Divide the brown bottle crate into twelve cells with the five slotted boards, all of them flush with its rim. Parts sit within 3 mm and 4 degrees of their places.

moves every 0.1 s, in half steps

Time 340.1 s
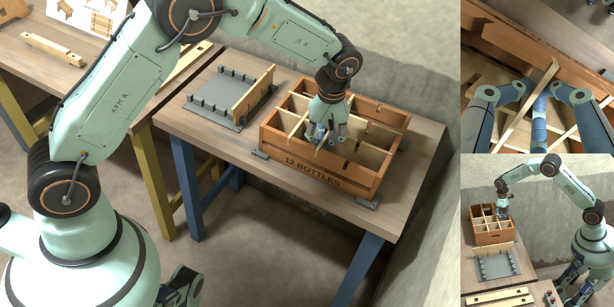C549 R554682416502600501417501555008t500485647i507507646m493507645e481576393

hold
hold
R500486500t500500499i502501500
R498468500t500496499i509504500m494502500
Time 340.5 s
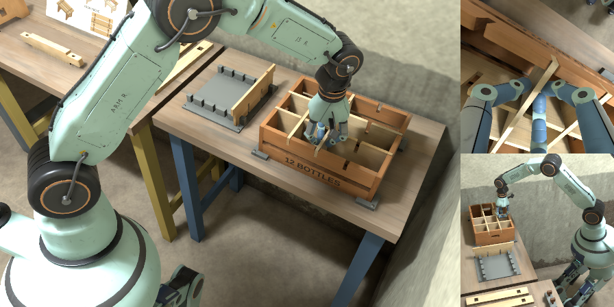C549 R554680416502600501417501555012t500483646i509508645m491508645e480575393

R488446511t500496500i509503501m493502501
R474434524i508502501m492502501
R451454542498500502500m494501502
R432482559497500505500
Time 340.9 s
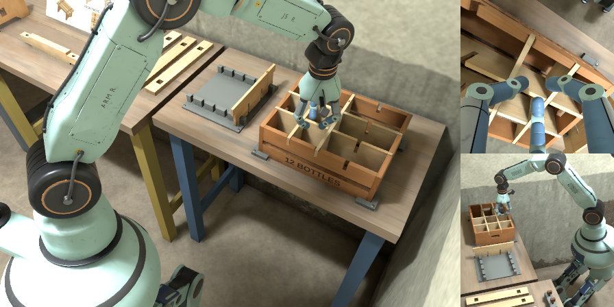C549 R545669423501600500417501556025t500479647i517511646m483510646e473569393

R426498568
R422500569498500502500
R424500566498500502500
R424502568496500503500
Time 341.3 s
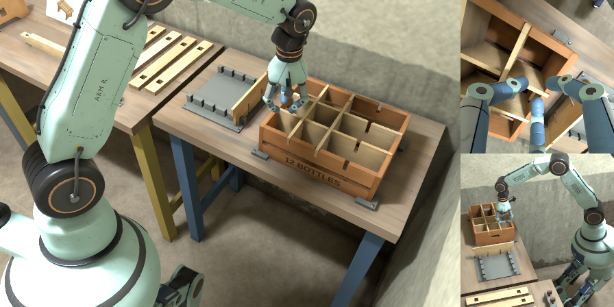C549 R529669437500600498417501555026t500479647i518511646m482510646e465566398

R424508568
R424514566499498504500
R427520564499498504500
R434524558499500504500
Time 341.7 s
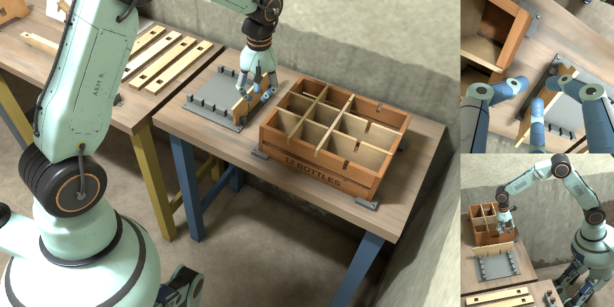C549 R512672451499600496416501555026t500479647i518511646m482510646e459566403

R445524550
R455520540
R471512526500500502500
R482508514
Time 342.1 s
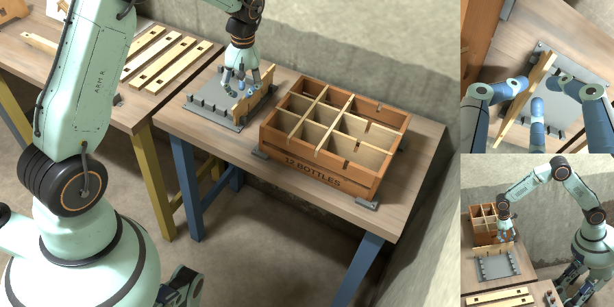C549 R504676459497600496416500555026t500479647i518511646m482510646e456567407

R493504506
hold
hold
hold
R498508500
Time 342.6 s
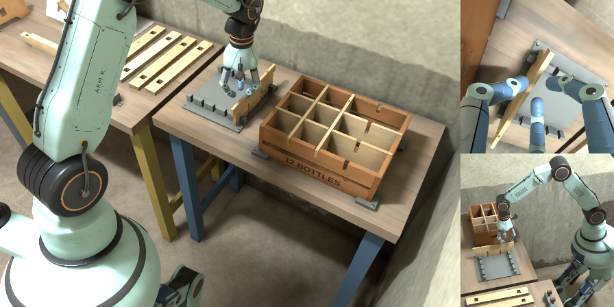C549 R503676459497600496416500555026t500479647i518511646m482510646e456567408

R498518500
R498526500
R500530500t500505500i497498500m504498500
R500530500
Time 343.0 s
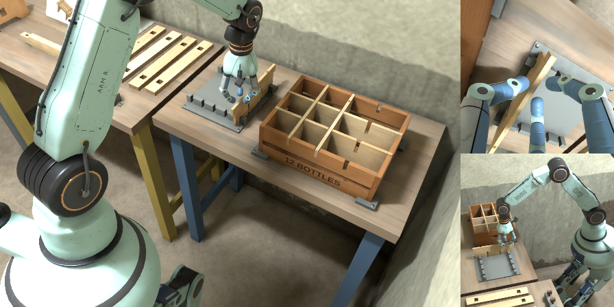C549 R503682459497600496416500555023t500481647i517510646m483510647e457569409

R500528500t500505500m504498500
R498522498t500505500i497498500m504497500
R500514498t500505500i497498500m504497500
R500506500t500505500i497498501m504497500
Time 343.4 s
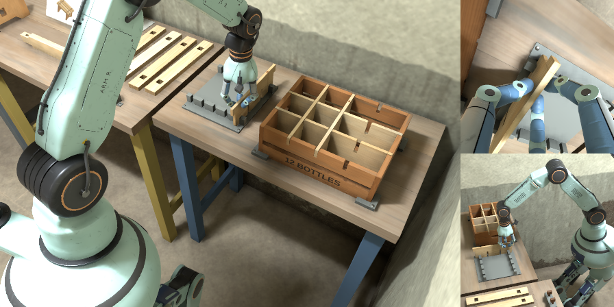C549 R503686459497600496416500555014t500486647i514508646m487508647e459571411

Rt500500499i497498501m500500499
Rt500499499i496497500m499500499
Ri495496499
Ri494496499m499500500
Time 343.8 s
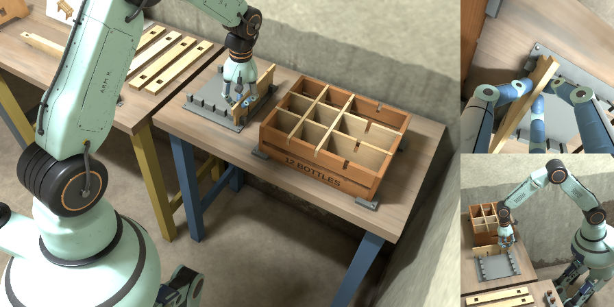C549 R503687459497600496416500555012t500485647i510506647m487508646e459571411

hold
Rt500507497i493495496m506496497
Rt500518491i482488486m519489488
Rt500526483i472482474m529483476
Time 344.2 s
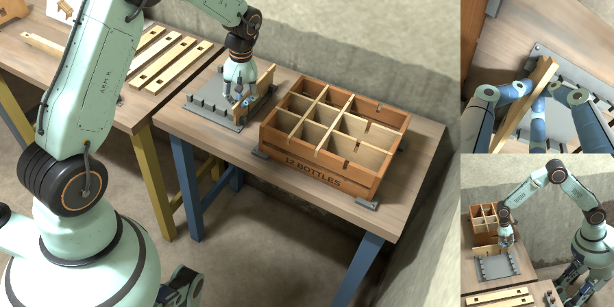C549 R503687459497600496416500555005t500486646i505505645m492506644e459571411

Rt500527482i473481474m526483477
R500498500t500527482i474481475m526483477
R500488500502500498500t500526483i475480475
R500476500505500495500
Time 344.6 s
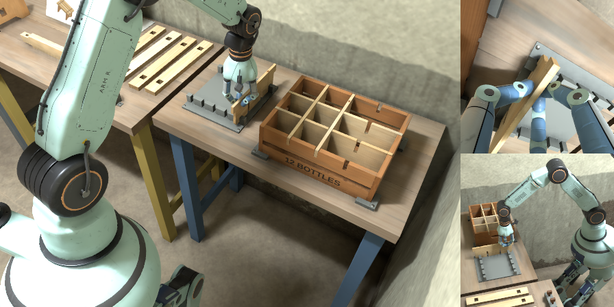C549 R503685459498600497416500555002t500488645i504505645m494505643e458570410

R500452498509500492500i473481473
R500430498509500492500
R500408500
R504398499
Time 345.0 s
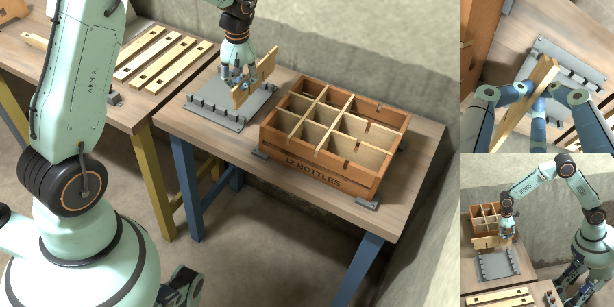C549 R503671459502600502416501555002t500488645i504505644m494505643e452563403

R520402486
R540416467
R561450449
R579480437
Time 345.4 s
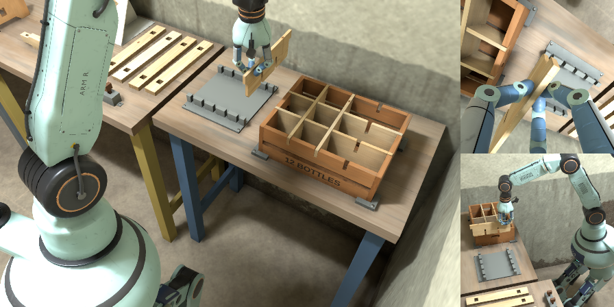C549 R513653451502600502416501555002t500488645i504505644m494505643e451559397

R586496432
R586500430
R586500430
R586500430
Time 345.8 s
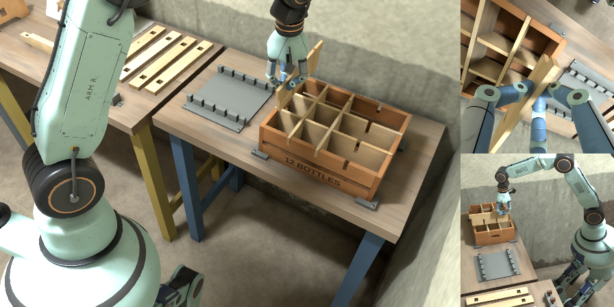C549 R532653436501600502416500555002t500488645i504505644m494505643e459562394

R584500430500500498500
R584500430
R586500430
R586502430
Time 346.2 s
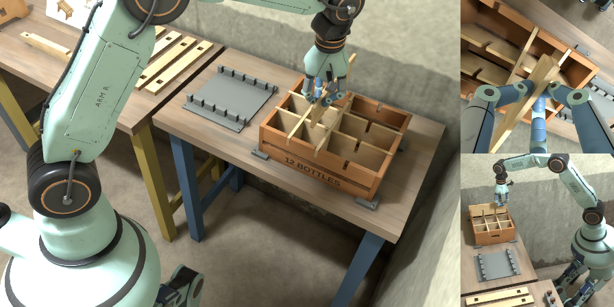C549 R551653420502600502416500555002t500488645i504505644m494505643e470566391

R582502432
R579500435
R569504445
R551510459
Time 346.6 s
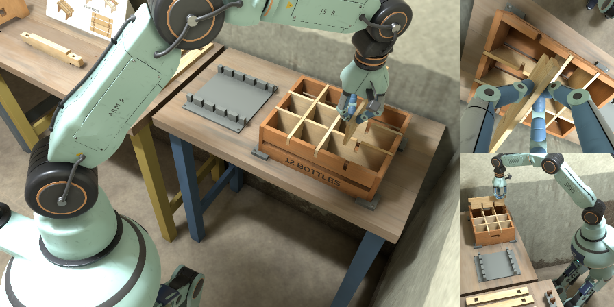C549 R567654408502600502416500555002t500488645i504505644m494505643e482574387

R530516476
R511518492
hold
hold
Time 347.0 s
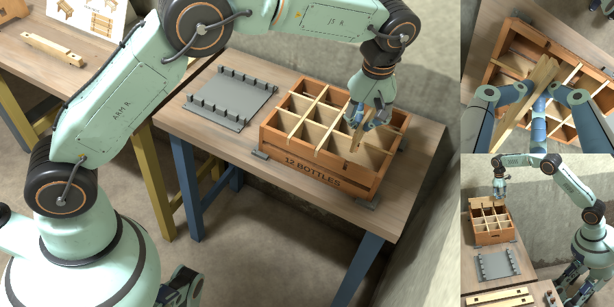C549 R570657406502600502416501555002t500488645i504505644m494505643e486577386

R500500500
hold
R500502500
R498510500500498500500
R496520501498498500500
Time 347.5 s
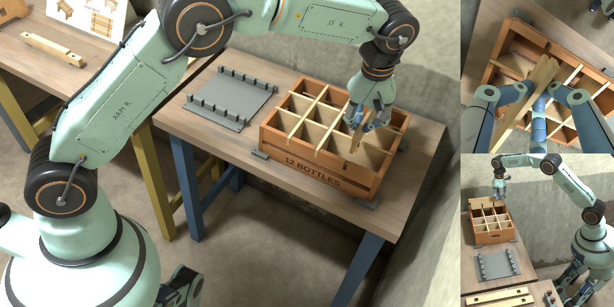C549 R569658406502600501416501554002t500488645i504505644m494505643e486577386

R498522500
R500520502
R500518500
R500520500
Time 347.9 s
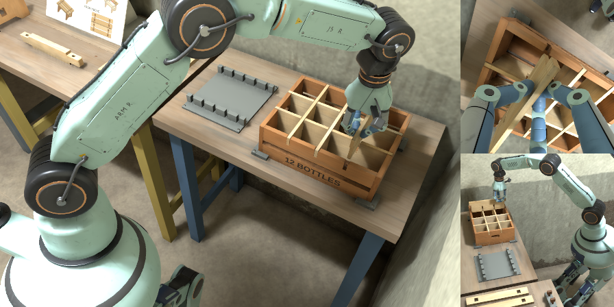C549 R569663406502600501416501554002t500488645i504505644m494505643e486578387

R500524500
R500528500
R500528500500500502500
R500528502498500502500
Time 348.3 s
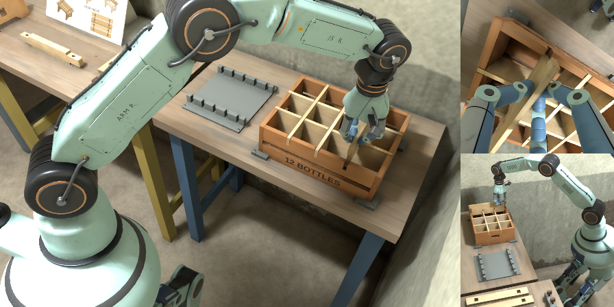C549 R569669406501600500416500554002t500488645i504505644m494505643e488580387

R500524502
R500516500
R500512498
R500512500
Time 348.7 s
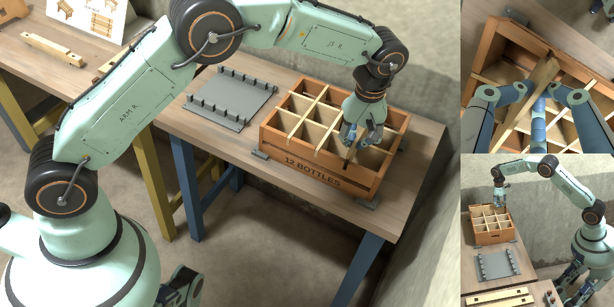C549 R569672406501600500416501554002t500488645i504505644m494505643e489582388

R500516500
R500518500
R500520498502500498500
R500522498504500497500
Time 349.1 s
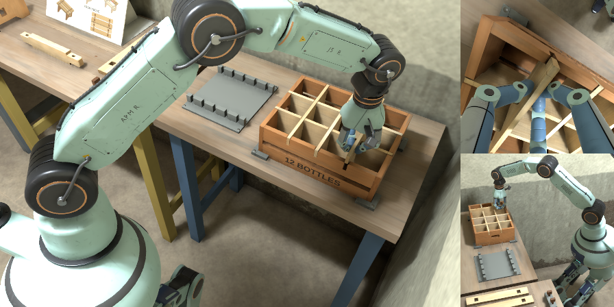C549 R569677406502600500416501554002t500488645i504505644m494505643e490583388

R498524498
R498524498502500500500
R498520500
R498516500
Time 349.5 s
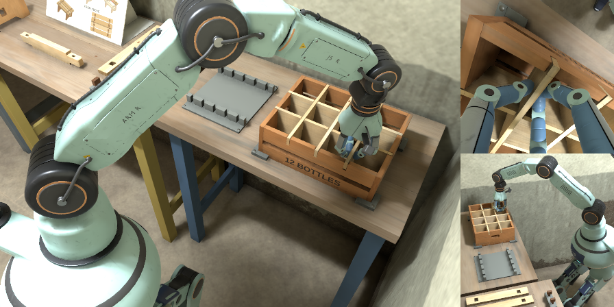C549 R569682406502600502416501554002t500487645i504505644m494505643e491584388

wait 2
Rt500520488i478485481m520487484
R500500500t500507497i492495495m507495496
Rt500499500i501500500m499500500
Rt500497500i502501500m498501500
hold
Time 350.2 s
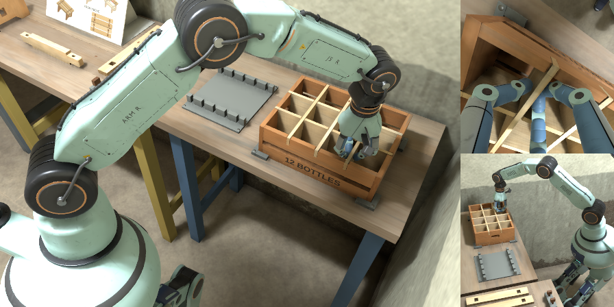C549 R569682406502600502416501554007t500484646i506507645m492507644e491584388

R500498500
R500486500
R500468498t500495500i508504500m496503500
R498442498t500480500i521510501m483509502
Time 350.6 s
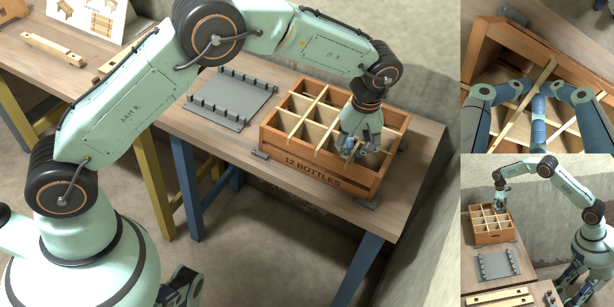C549 R569677405502600502416501554013t500481646i509508645m490508643e490583388

R491418498t500478501i525512502m478511503
R474412493t500484501m481510503
R457416488t500494500m488506501
R440430484498500502500t500499500
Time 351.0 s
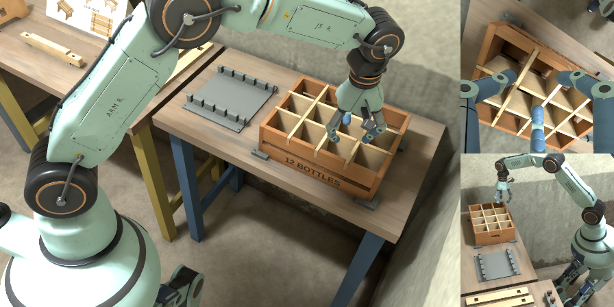C549 R564661404502600502416501554056t500462647i531518647m470518646e481573385

R429446480m497501500
R437462480498500502500i501500500
R450472486498500502500i501500500
R467482490
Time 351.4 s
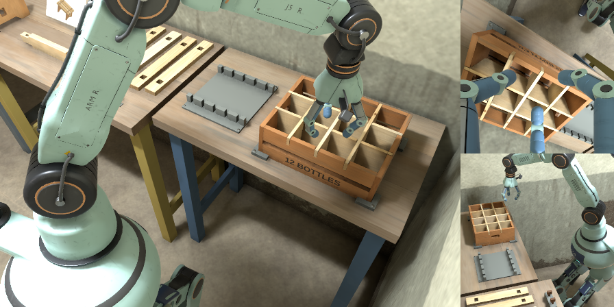C549 R549651400501600501416501554059t500462647i532519647m468519646e469563383

R480488494498500502500
R491494498
hold
R500500500
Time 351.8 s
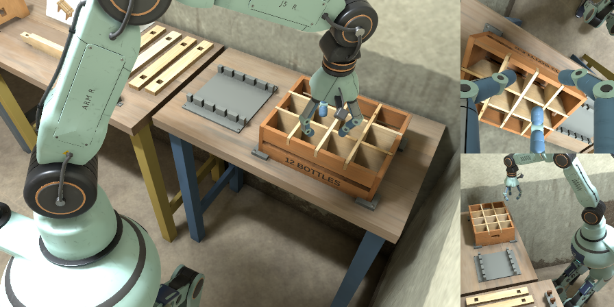C549 R548650399500600500416500554059t500462647i533519647m468519646e466561383

hold
hold
hold
hold
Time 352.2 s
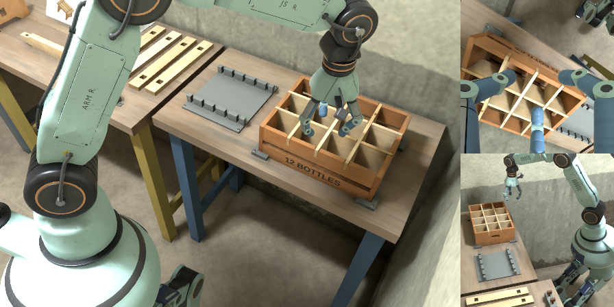C549 R548650399500600500416500554059t500462647i533519647m468519646e466561383

hold
hold
hold
hold
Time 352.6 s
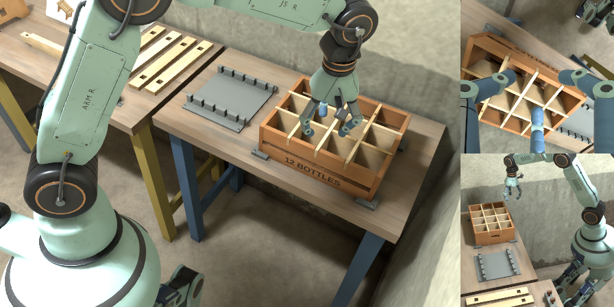C549 R548650399500600500416500554059t500462647i533519647m468519646e466561383

done
